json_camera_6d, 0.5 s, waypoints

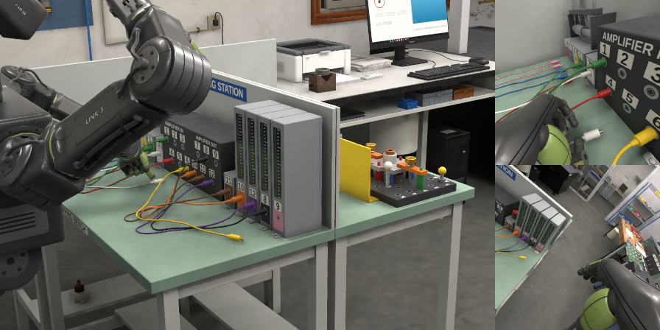R -143 -145 1319, 3 95 31, 85 -19 50, 96, tips 15 -12 123, 21 106 124, 4 106 125, -13 107 122, -28 104 102. L -277 33 2115, 45 74 50, 45 29 -84, 7, tips 17 -31 106, 18 -63 108, 7 -44 74, -10 -40 66, -22 -40 59. Base. Camera 710, -3 -95 -31
{"right": {"position": [-0.143, -0.145, 1.319], "rotation": [-0.528, -0.251, 0.811, 0.849, -0.185, 0.495], "gripper": 0.096, "thumb": [0.015, -0.012, 0.123], "index": [0.021, 0.106, 0.124], "middle": [0.004, 0.106, 0.125], "ring": [-0.013, 0.107, 0.122], "little": [-0.028, 0.104, 0.102]}, "left": {"position": [-0.277, 0.033, 2.115], "rotation": [0.771, -0.604, 0.202, 0.452, 0.295, -0.842], "gripper": 0.007, "thumb": [0.017, -0.031, 0.106], "index": [0.018, -0.063, 0.108], "middle": [0.007, -0.044, 0.074], "ring": [-0.010, -0.040, 0.066], "little": [-0.022, -0.040, 0.059]}, "base": [0.000, 0.000, 0.000]}

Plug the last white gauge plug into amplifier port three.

{"right": {"position": [-0.143, -0.145, 1.319], "rotation": [-0.528, -0.251, 0.811, 0.849, -0.184, 0.496], "gripper": 0.096, "thumb": [0.015, -0.012, 0.123], "index": [0.021, 0.106, 0.124], "middle": [0.004, 0.106, 0.125], "ring": [-0.013, 0.107, 0.122], "little": [-0.028, 0.104, 0.102]}, "left": {"position": [-0.259, 0.056, 2.133], "rotation": [0.778, -0.600, 0.186, 0.439, 0.308, -0.844], "gripper": 0.007, "thumb": [0.017, -0.031, 0.106], "index": [0.018, -0.063, 0.108], "middle": [0.007, -0.044, 0.074], "ring": [-0.010, -0.040, 0.066], "little": [-0.021, -0.039, 0.060]}, "base": [0.000, 0.000, 0.000]}
